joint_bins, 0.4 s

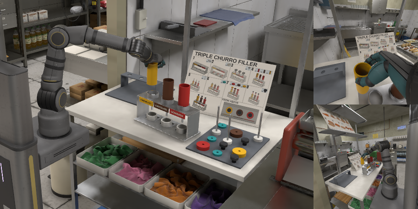R joints -17 6 -70 101 62 57 -24, 460 -226 260, 43 54 -72, 78 -62 0, 41, tips 13 13 104, 18 66 105, 3 67 105. Torso joints 503. Base. Camera -1021 -1308 890, 74 53 -41, 59 -81 3

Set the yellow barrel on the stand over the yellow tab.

155 143 132 128 145 149 105 83 128 128 128 128 128 128 128 128 128 128 128 128 128
